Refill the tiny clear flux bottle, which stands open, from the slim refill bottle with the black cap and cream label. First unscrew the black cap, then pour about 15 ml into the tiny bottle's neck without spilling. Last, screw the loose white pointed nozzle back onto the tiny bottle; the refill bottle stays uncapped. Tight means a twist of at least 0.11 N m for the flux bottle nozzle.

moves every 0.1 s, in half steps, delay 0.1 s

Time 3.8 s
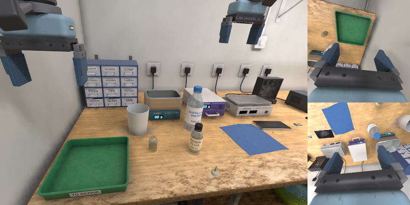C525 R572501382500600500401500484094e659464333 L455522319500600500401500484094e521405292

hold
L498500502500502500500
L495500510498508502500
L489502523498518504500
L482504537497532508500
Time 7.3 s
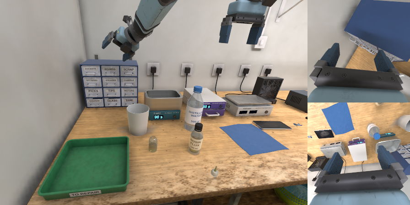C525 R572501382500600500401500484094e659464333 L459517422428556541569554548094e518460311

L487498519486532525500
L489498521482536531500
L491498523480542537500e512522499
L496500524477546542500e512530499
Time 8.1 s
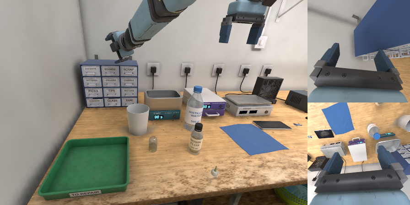C525 R572501382500600500401500484094e659464333 L457516432439534572532593482094e520469310

L536502530468566564500
L552494531476566554500e510526495
L571470537490564533500e506512496
L583442541505562514500e500502498
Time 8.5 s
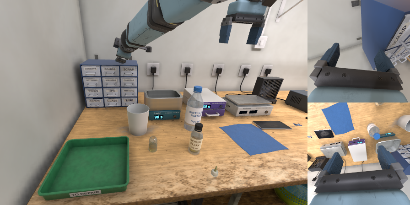C525 R572501382500600500401500484094e659464333 L466515439467530590475589461094e522474310

L583420537512560505500e492498503
L555426520507556522500e486506503
L518458501499548548500e482522503
L495486488494542567500e484532497
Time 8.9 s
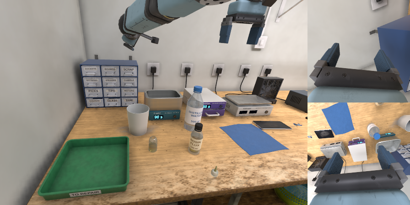C525 R572501382500600500401500484094e659464333 L481500444505524597448583482094e521475310

L491500483493538573500e486538497
L497504480491538573500e486538497
L507508480489540571500e486536495
L513512477487542571500e486536495
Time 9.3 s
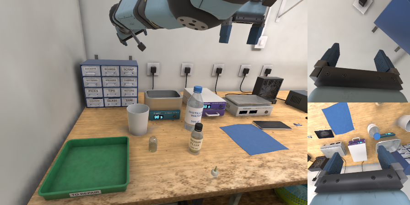C525 R572501382500600500401500484094e659464333 L480500440517537591409541500094e518483309

L518518475485542569500e489536493
L522522472484542565500e491536493
L526524470482542563500e491536491
L530528468480542561500e491536491
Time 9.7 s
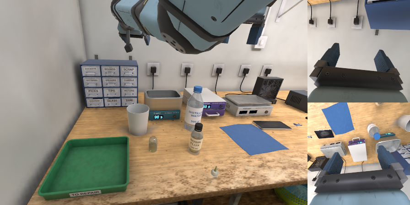C525 R572501382500600500401500484094e659464333 L484505434520558579405492530094e516491307

L532532468480544557500e493532490
L532534466480542553500e493532490
L534534466477540552500e493532488
L534534466477538548500e495528490
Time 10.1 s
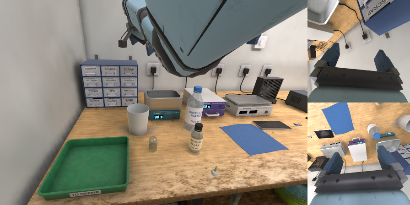C525 R572501382500600500401500484094e659464333 L492512427513577562431461562094e514499305

L532536464477536544500e495528488
L530534464479534540500e495528488
L528532466478532536500e497524490
L528532466478530534500e497522490
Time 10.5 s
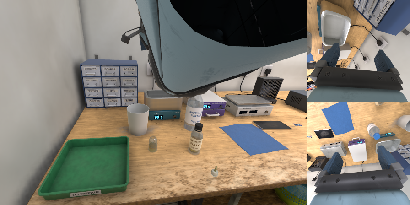C525 R572501382500600500401500484094e659464333 L499519419500589546466456583094e513506303

L526528470480526529500e497518490
L524528472482522525500e499516492
L520524475483520521500e497516492
L516520477485518519500e497516490
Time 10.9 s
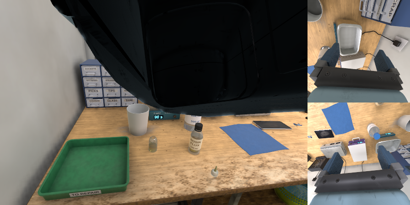C525 R572501382500600500401500484094e659464333 L505526412487593534492465593094e513510300

L513516481489514515500e498512494
L509512485491510511500
L507510489494506506500
L506506494496504504500
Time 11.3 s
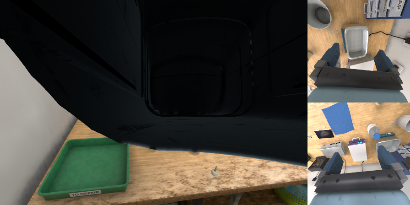C525 R572501382500600500401500484094e659464333 L507529408480594528505473596094e513513299

L502502498
hold
hold
R487526485500520500460 L499508482508510505471
R474552468500540500460 L499514460517522513500
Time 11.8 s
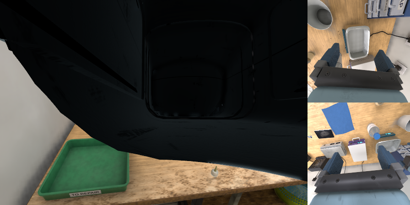C525 R572501382500600500401500484094e659464333 L508530407479594527507474596094e513513299

R470560464500558500460 L502522442523532520500
R472556468500572500460 L505524431528540524500
R472554468500576500474 L509530427530542524500
R472552470500576500500 L513532429532542524500
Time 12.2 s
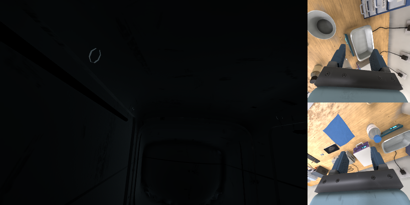C525 R566513375500600500404500527054e657471333 L508534396475584547533461586065e511536283

R474546474500578500500 L519534431532542526500
R476540478500578500500 L526536432530542526500
R479538479500578500500 L530538434530542524500
R479536479500578500500 L534542436530542524500
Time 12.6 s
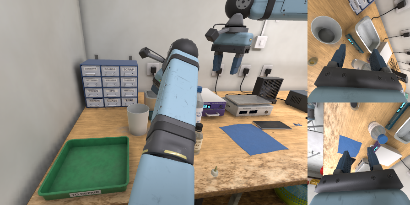C525 R560523369500600500435500576044e653477333 L512541380480565573565453560065e501555259

R479534481500578500500 L538544435532540524500e441536398
R481532483500578500500 L542544435532542524500e439526402
R485528483500578500500 L544544435530542524500e434516410
R485528483500578500500 L544544435530542524500e432506418
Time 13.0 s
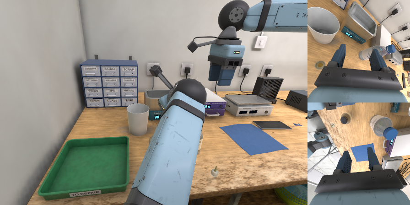C525 R555531365500600500490500600044e650483332 L521550365496543590587458524065e488563236

R485526487502578500500 L542546437532542524500
R485524487502578500500 L538550439532542526500
R485522487500578502500 L536552441530542526500
R487524489500578500500 L535554448530540524500
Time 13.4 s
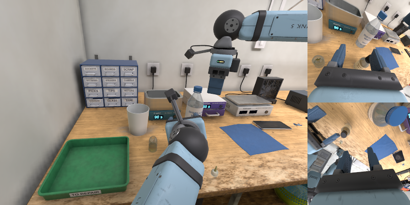C525 R552537362500600500549500587044e647488331 L530560351520523595596475486065e473564219

R487526487500578500500 L526552464525534518500
R485524487500578500500 L517548479519528515500
R487524487500578500500 L507538491513520511500
R487522487500578500500 L502528498509512507500
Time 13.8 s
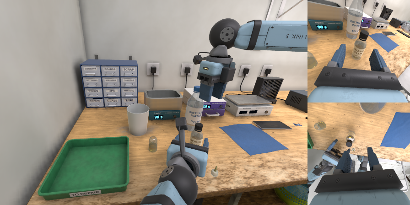C525 R549543359500600500590500544044e645493330 L536572342542509590591495458065e467562213

R487522487500578500500 L500514500504506504500
R487522487500578500500
R487522487500578500500
R487522487500578500500
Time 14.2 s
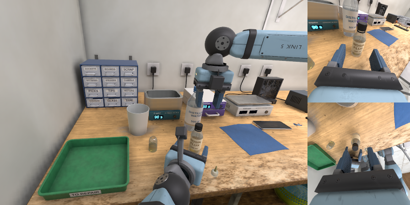C525 R546547356500600500599500485044e642499328 L536575341547507588588500453065e467562213

R487522489500578500500e487536485
R489520489500576500500
R489516491500564500500
R491512493500550500500
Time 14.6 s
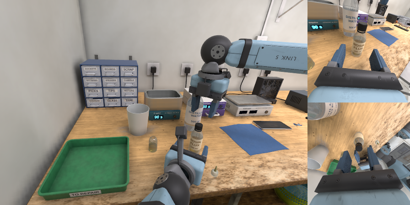C525 R543552353500600500573500432044e639506325 L536575342547507588588500453065e467562213

R496510494500536500500
R498506496500524500500
hold
R498500498500502500500
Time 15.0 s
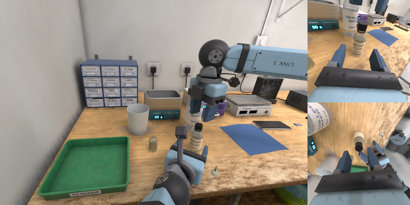C525 R542554352500600500550500413044e638510323 L536575342547507588588500453065e467562213

hold
R500500500
hold
hold
R500512500 L507504514
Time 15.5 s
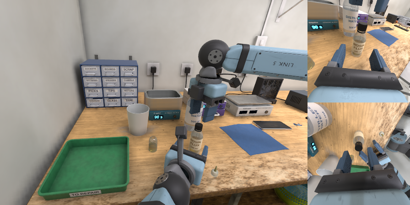C525 R542554352500600500549500413044e638510323 L536575342547507588588500453065e467562213

R500524500 L514508529
R500532500 L521508541
R500534500 L525506542
R500530498 L521502539
